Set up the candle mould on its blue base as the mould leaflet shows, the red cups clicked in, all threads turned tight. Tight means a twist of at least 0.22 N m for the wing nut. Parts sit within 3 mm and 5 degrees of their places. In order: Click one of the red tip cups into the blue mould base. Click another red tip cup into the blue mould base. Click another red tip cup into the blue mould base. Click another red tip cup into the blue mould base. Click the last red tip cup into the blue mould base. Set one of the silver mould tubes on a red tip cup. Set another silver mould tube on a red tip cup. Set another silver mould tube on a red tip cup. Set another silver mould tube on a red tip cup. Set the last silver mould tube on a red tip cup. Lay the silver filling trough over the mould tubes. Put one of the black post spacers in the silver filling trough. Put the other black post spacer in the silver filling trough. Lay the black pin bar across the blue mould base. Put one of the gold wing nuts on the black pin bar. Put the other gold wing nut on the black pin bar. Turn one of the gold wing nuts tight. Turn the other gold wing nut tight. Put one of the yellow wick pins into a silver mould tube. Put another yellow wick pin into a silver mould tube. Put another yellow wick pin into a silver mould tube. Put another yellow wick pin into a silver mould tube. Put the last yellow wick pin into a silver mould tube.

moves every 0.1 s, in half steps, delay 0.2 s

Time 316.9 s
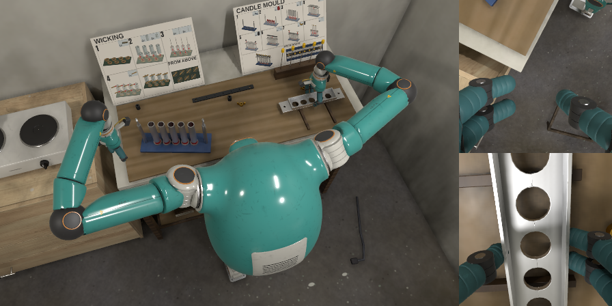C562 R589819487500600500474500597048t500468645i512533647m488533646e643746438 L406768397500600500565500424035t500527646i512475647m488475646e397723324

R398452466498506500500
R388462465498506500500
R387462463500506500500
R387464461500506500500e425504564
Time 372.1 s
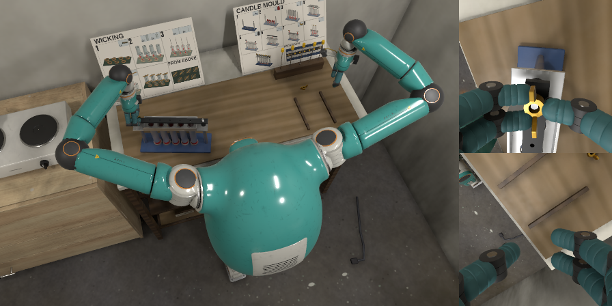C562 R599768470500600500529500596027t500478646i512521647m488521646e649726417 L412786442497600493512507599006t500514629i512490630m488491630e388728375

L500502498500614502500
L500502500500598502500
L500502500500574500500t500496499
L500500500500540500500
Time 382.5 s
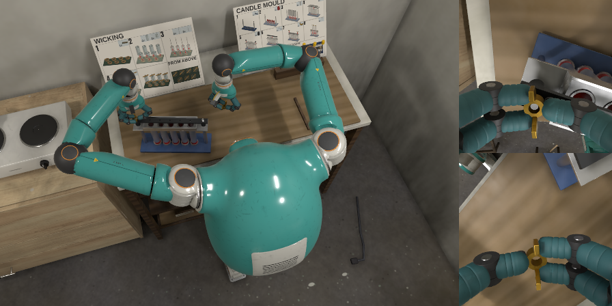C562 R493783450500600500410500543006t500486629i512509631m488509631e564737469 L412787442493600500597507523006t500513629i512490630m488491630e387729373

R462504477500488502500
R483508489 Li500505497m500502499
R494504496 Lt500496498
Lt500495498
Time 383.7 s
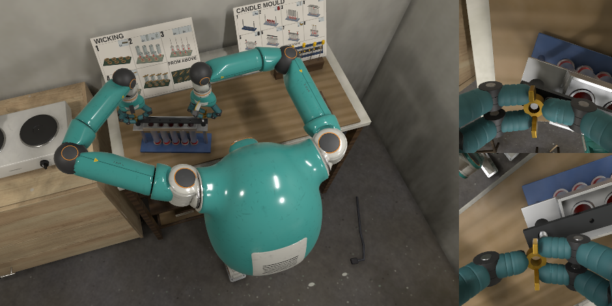C562 R477781441499600499404499529006t500486629i512509631m488509630e548734464 L412786442493600500597507523006t500514629i512490630m488491630e387729373

R496514498 Lt500496498i500505497
R498512500 Lt500495498m500503499
R500512500
R500512500500504500500
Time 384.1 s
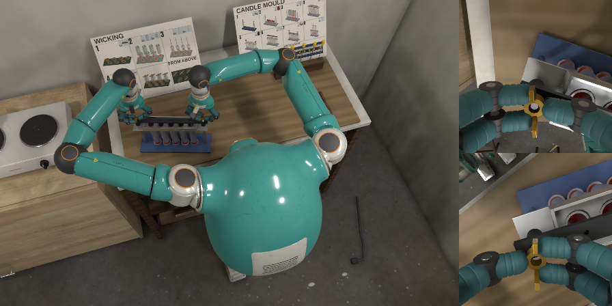C562 R475784440497600499404498529006t500486629i512509631m488509630e547736464 L412786442493600500597507523006t500514629i512490630m488491630e387729373

R500510500498528500500 Lt500496498m500502499
R500506498498556500500 Lt500497499i500504498m500501499
R498500498500586500500 Li500505498
R498500498498606500500 Lt500496499m500502499
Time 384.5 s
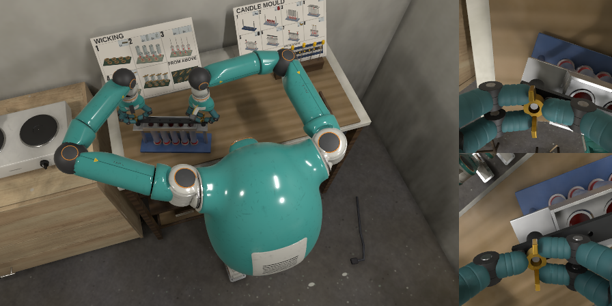C562 R475786440497600499407498537006t500486629i512508630m488509630e547737464 L412786442493600500597507523006t500513629i512490630m488491630e387729373

R498502498498616502500 Lt500496498i500506497m500503499
R498502500498618500500t500505497i500498499
R498500500498618500500
R498502500500618500500 Lt500497499i500505497m500502499
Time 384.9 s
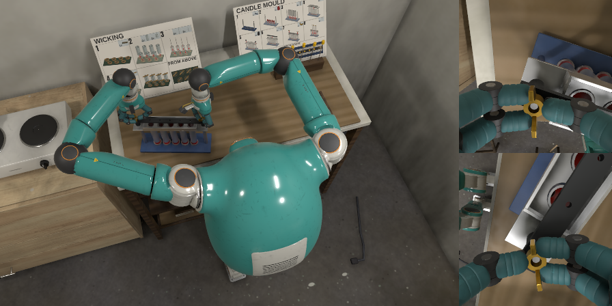C562 R475786440497600501456498590006t500486629i512508630m488509630e547734464 L412786442493600500597507523006t500513629i512490630m488491630e387729373

R498502500500618500500e499474492
R498502500498618500500
R500500500498616502500
R500500500500616502500
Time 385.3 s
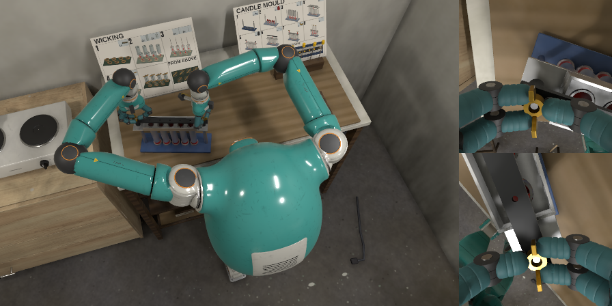C562 R475786440499600503541498591006t500486629i512509630m488510630e546729462 L412786442493600500597507523006t500513629i512490630m488491630e387729373

R500502500498618500500 Lt500496498
R500502500498614500500t500503499i500498499m500497499
R500502500498596500500m500496499 Lt500497499i500504498m500501500
R500500500500574500500t500504498
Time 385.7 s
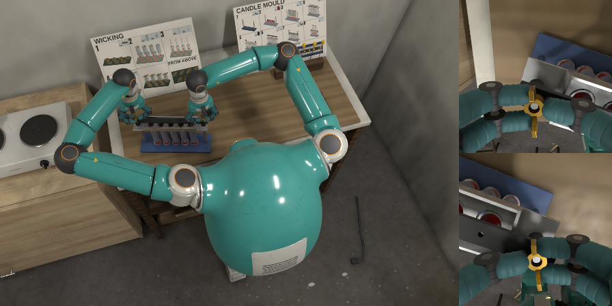C562 R475786440501600502596498526006t500486629i512509630m488510630e546725460 L412786442493600500597507523006t500513629i512490630m488491630e387729373

R500500500500542500500t500505497i500497498
Rt500504498i500498499 Li500505498m500502499
Rm500497499 Lt500496499
Lt500496498i500506497m500503498
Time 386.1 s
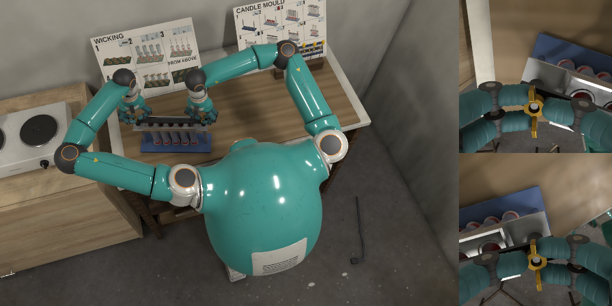C562 R475786440502600502596498472006t500486629i512509630m488510630e545723459 L412786442493600500597507523006t500513629i512490630m488491630e387729373

Rt500503499i500499500 Lt500497499i500504498m500502499
Rt500501500m500499500 Lt500499500i500501500m500501500
Rt500499500i500501500m500501500 Lt500501500i500499500m500499500
Rt500498500i500502500m500502500 Lt500502500i500498500m500497500
Rt500497500i500504500m500504500 Lt500504500i500496500m500496500
Rt500496500i500505500m500505500 Lt500505500i500495500m500495500
Rt500492500i500512500m500510500 Lt500508500i500491500m500489500
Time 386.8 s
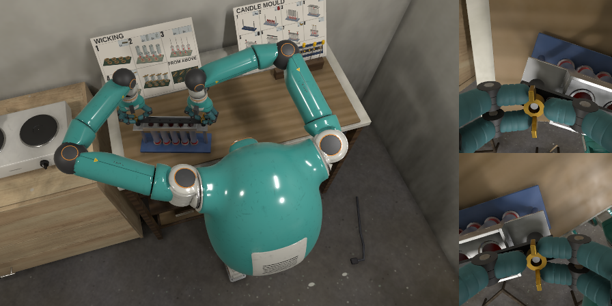C562 R475786440502600501596498472009t500484630i512510631m488511631e546723459 L412787442493600500597507523009t500515629i512488630m488490630e387729373

Rt500495500i500510500m500508500 Lt500505500m500491500
Ri500507500
Ri500502500
hold
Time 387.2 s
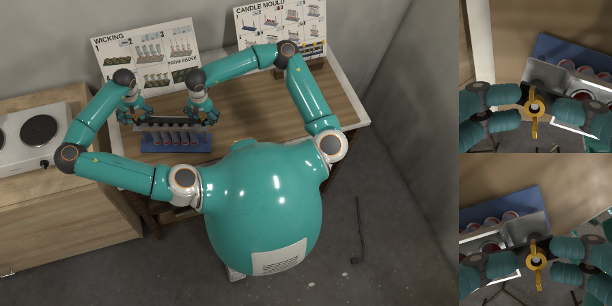C562 R475786440502600501596498471025t500478630i512520631m488520631e546723459 L412787442493600500597507523025t500522629i512480630m488480630e387729373

hold
R500498500500496500500 L500496500500496498500
R498488498498476502500 L502482502501474492500
R498476498498450504500e508496501 L502468506501448486500
R500474500498422504500 L500466504503422488500
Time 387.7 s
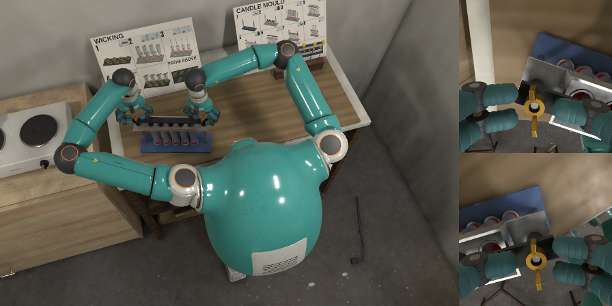C562 R475786440502600501597498475026t500478630i512521631m488521631e546723459 L412786442494600500596506526026t500522629i512479630m488479630e387729373

R500478498500404502500 L500474502502404496500
R500490498500396500500 L500490502500396498500
R500496498502394498500 L498496504500394500500e502492502
R500500500502394500500 L496500502500394500500
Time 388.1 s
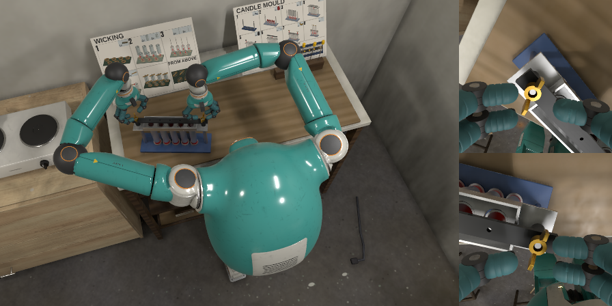C562 R475781440500600500594501535026t500478630i512521631m488521631e547723460 L412780443500600500563500577026t500522630i512479630m488479630e387727372

R502500498502394500500 L498500500500394500500
R504502500502394500500 L498502498500394498500
R502500498502394500500 L498500500500394498500
R502500500502394500500 L498500500500394500500e500492500
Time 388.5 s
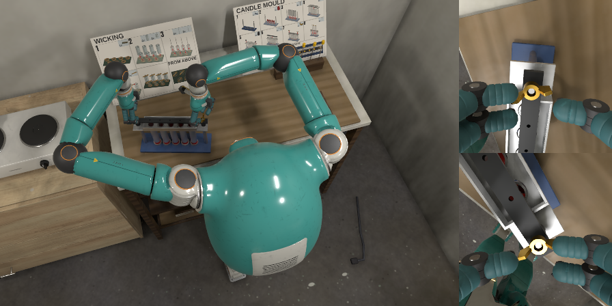C562 R475781439500600500541500591026t500478630i512521631m488521631e546728461 L412780443500600500489500599026t500522630i512479630m488479630e388726372

R500500500500394500500 L498500498500394500500
R502502500500394498500 L500500498500394500500
R502502500502394500500 L498502498500394498500
R502506502502394500500 L498506498500394498500
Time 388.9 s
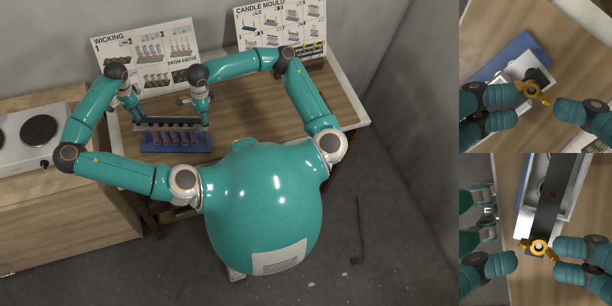C562 R475781439500600500454500589026t500478630i512521631m488521631e546733462 L411780442500600500415500553026t500522630i512479630m488479630e388726372

R502512502502398500500 L500512498500396498500e500496496
R500518502502412500500 L500518498500412500500e502498498
R500518502500434500500 L500518500500434500500e500500500
R500516502500464498500 L500516500500462500500e500502502
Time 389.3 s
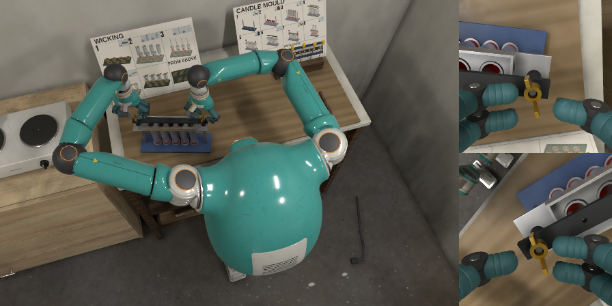C562 R475783440499600500406499534026t500478630i512521631m488521631e546737463 L411782442500600500402500482026t500522630i512479630m488479630e388725371

R500500500
R500500498500498500500
hold
hold
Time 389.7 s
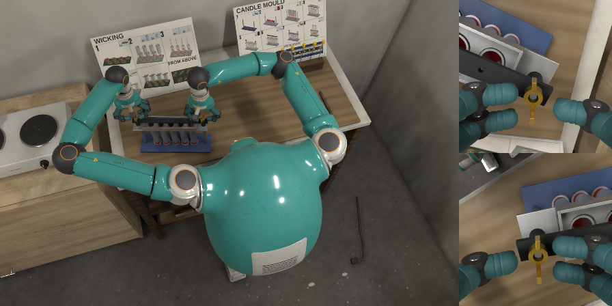C562 R476785440500600500402500519026t500478630i512521631m488521631e545739464 L411784442500600500406500466026t500522630i512479630m488479630e388725371

R500506502500502500500t500505500i500496500m500496500 L500506498t500495500i500504500m500504500
R500512502t500506500i500495500m500495500 L500512496500498500500t500494500i500505500m500505500
R500510500500502500500i500495500m500495500
R500504500500506500500t500504500i500495500m500495500 L500502500500504500500t500496500i500505500m500505500
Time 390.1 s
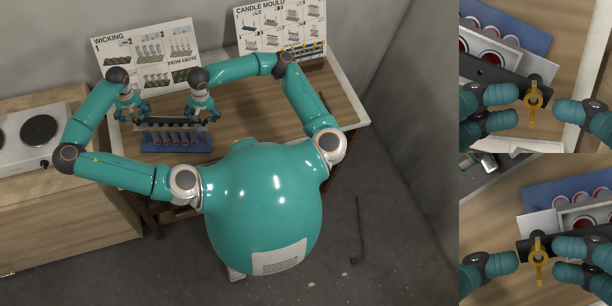C562 R475786440500600500402500519023t500480630i512520631m488520631e545739464 L411785442500600500406500466023t500520630i512480630m488480630e388725371

R500500500500526500500i500495500m500495500 L502500502500526500500i500505500m500505500
R500500498500550500500t500502500i500495500m500495500 L500500502498552500500t500498500i500505500m500505500
R498500498500576500500t500503500i500495500m500495500 L500500502498578500500t500497500i500505500m500505500
R498500498498596500500t500504500i500495500m500499500e502482498 L500502502500596500500t500496500i500502500m500505500
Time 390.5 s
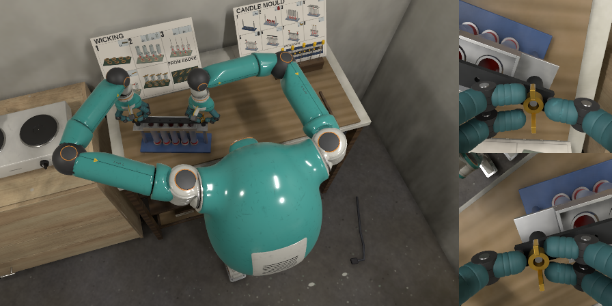C562 R476787440500600500406500533012t500484630i512514631m488514631e545740464 L411785442500600500402500478012t500516630i512486630m488486630e388726371

R500500498498604500500t500504500i500495500m500499499 L500502500500604500500t500496500i500501500m500505500
R500500498498606500500t500500499i500499499m500498499 L500502500500606500500t500501499m500505500
R498502500498606500500t500502498i500497498m500494498 L500502502500606502500t500500499i500501499m500501500e498498502
R498502500498606500500t500505495i500495496m500491495 L500502502500606502500t500497498i500505498m500502499
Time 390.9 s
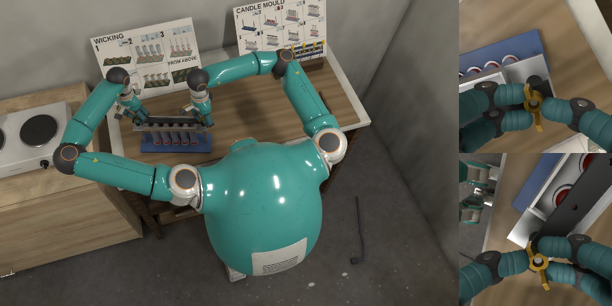C562 R475786440500600500450500586008t500487630i512510632m488515632e545736463 L412785442500600500412500548007t500513630i512486631m488491631e387727371

R498500498500606500500t500508495i500493496m500490495 L500500500500608500500t500493497i500507497m500504497
R498500498500606500500 L500502500500608500500t500491495i500510495m500506496
R498498500498606500500 L500502500500606500500
R500498500498606502500t500507496 L500502500500606500500e500498500
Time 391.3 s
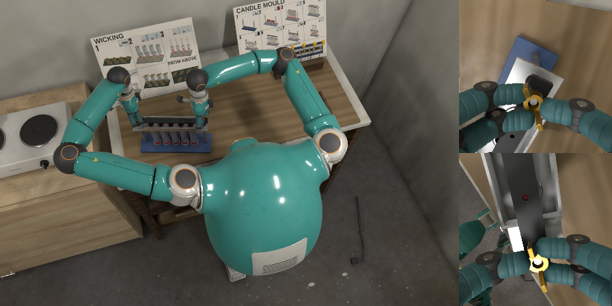C562 R475787440500600500526500596005t500488629i512508630m488512630e545734463 L412785442500600500473500596005t500512629i512486631m488493630e387727372

R500498500500606502500 L500502500500606500500
R498500500500606500500t500508496 L500502500502608500500
R498500500498606500500 L500502500502608502500
R498498500498602500500 L500502500500604502500
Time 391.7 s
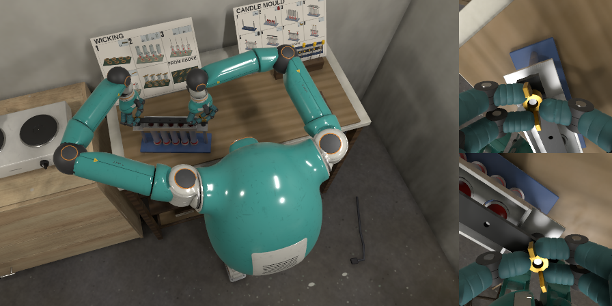C562 R474787440500600500587500549005t500488629i512507630m488512630e546730462 L413785442500600500550500587004t500511629i512487631m488493629e387728372

R500498498498586502500 L500502502500588500500
R500498498498566502500 L500502502500566500500
R498498498500538500500 L500500502500538500500
hold
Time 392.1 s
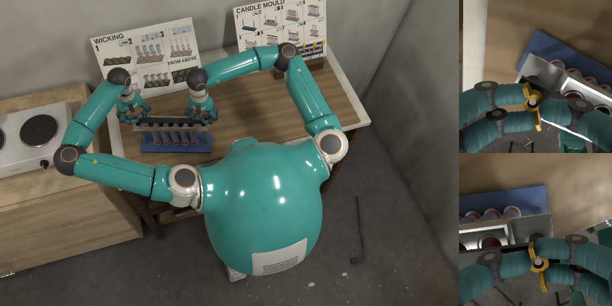C562 R475787440500600500598500482004t500488629i512507630m488512630e546727461 L413785442500600500594500534004t500511629i512487631m488493629e387729371

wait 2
Rt500504498i500497499m500495498 Lt500496498i500505498m500503499
Rt500501500i500499500m500499500 Lt500500499i500501500m500501500
Rt500498500i500501500m500501500 Lt500502500i500499500m500498500
Rt500497500i500503500m500503500 Lt500503500i500497500m500497500
R498500498t500496499i500504499m500504499 Lt500504500i500496499m500495500
Rt500492500i500510500m500508500 Lt500508501i500492500m500488501
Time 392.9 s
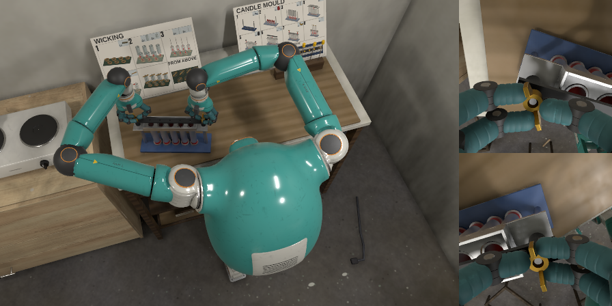C562 R475787441500600500596500471007t500487630i512509630m488513631e546726461 L412785442500600500597500523006t500512629i512486631m488493629e387729371

Ri500513500m500507500 Lt500508500i500492499m500485501
Ri500512500m500504500 Li500496500m500487501
Ri500505500 Lt500503500m500495501
Li500501500
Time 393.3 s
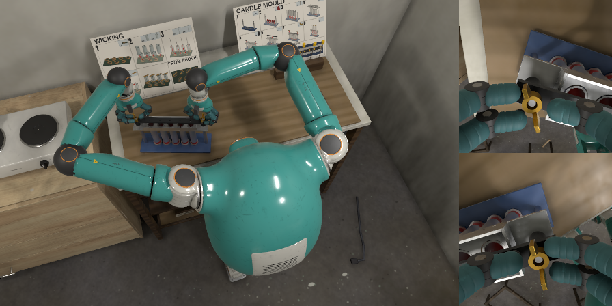C562 R474787440500600500596500471021t500480629i512517630m488520631e546726460 L413785442500600500597500523021t500519629i512479631m488483630e387729372

Ri500498501
Li500501500m500501500
R500494500500486500500 L500494502500486500500m500501500
R500482498500460500500 L498482502500460500500e502488502
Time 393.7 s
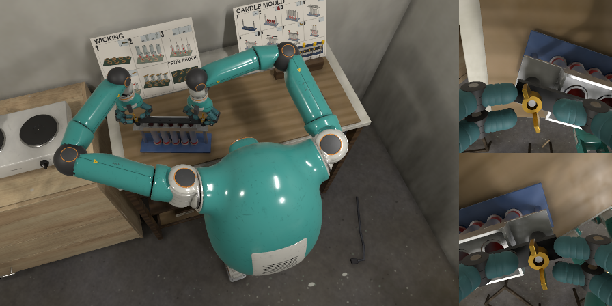C562 R474787440500600500596500471026t500478630i512522631m488521631e546726460 L413785442500600500597500523027t500522629i512478631m488478631e387729372

R500474498500432500500e500496502 L498474504500430500500e504484500
R502474498500408500500 L500474502500404500500
R500478498502396500500 L498480500500392500500
R502492498502392500500 L498492500500388500500
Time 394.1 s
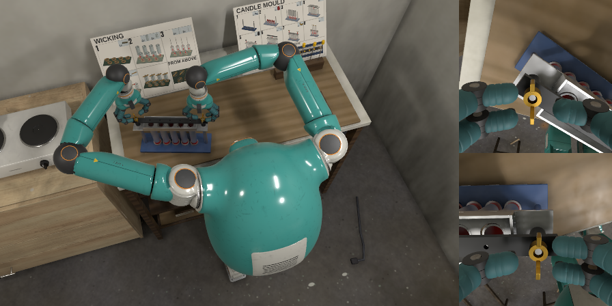C562 R474783440500600500600500508026t500478630i512521631m488521631e546726461 L412782443500600500581500558026t500522629i512479631m488479631e387727372

R500500498502390500500 L498500502500386498500
R502502500502388500500 L498500502500386498500
R502500498502388498500 L498500500500386500500e502494498
R502500498502390500500 L498500500500386500500
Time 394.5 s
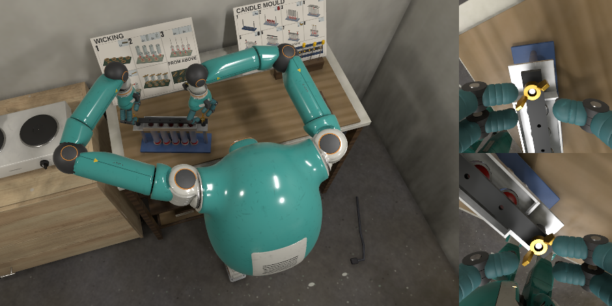C562 R475781440499600500562500578026t500478630i512521631m488521631e546729462 L412780443500600500511500599026t500522629i512479631m488479631e388727372

R502500500500390500500 L498500500500386500500
R502504500500390500500 L498502498500386500500
R502500500502390500500 L498500498500386500500e502494494
R502500500502390500500 L500500498500386498500
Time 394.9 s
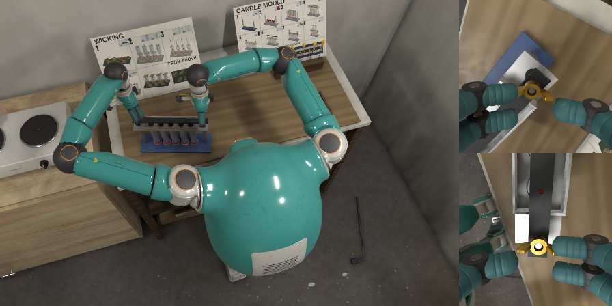C562 R475781439500600500484500599026t500478630i512521631m488521631e546733463 L411780443500600500432500573026t500522629i512479631m488479631e388726372

R502504502502390500500 L500504498500386498500
R502508502502390500500 L500510498500388498500
R500514502502400500500 L500514498500398500500e502496498
R500520502502418498500 L500518500500416500500
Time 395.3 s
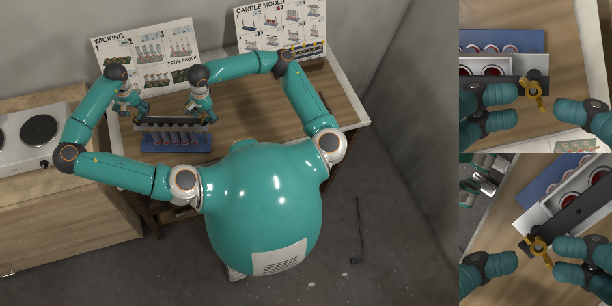C562 R476781440500600500417500555026t500478630i512521631m488521631e545737463 L411780442500600500400500497026t500522629i512479631m488479631e388725371

R500518502500446498500 L500516500500444500500
R500510500500476500500 L500510500500476500500
R500502500 L500502500500494500500
hold
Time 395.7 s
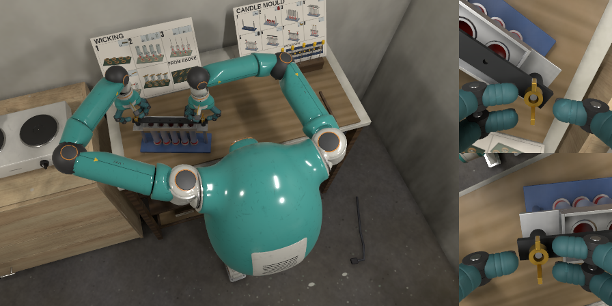C562 R475785440500600500400500506026t500478630i512521631m488521631e545741464 L411784442500600500415500447026t500522629i512479631m488479631e388725371

R500500500500500500500
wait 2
R500506500500502500500t500505500i500495500m500495500 L502508498t500495500i500505500m500505500
R500510500500504500500 L502512498
R498510500i500494500m500495500 L500510498i500505500m500505500
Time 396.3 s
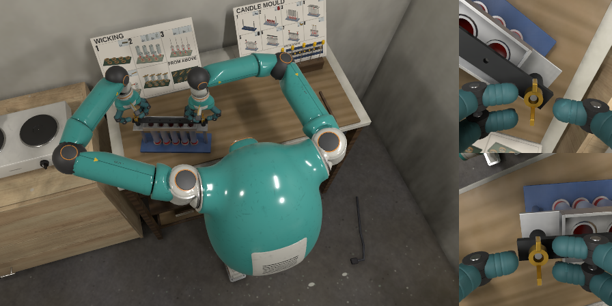C562 R476785440500600500400500505026t500478630i512521631m488521631e545741464 L411784442500600500416500446026t500522629i512479631m488479631e388725371

R498504500500504500500t500503500i500494500m500495500 L500504500500506500500t500497500i500505500m500505500
R500500500500526500500t500503500i500494500m500495500 L500500500500528500500i500505500m500505500
R500500500500554500500i500494500m500495500 L500500502500554500500t500498500i500505500m500505500
R500500498498580500500t500503500i500494500m500495500 L500500502500582500500t500497500i500505500m500505500
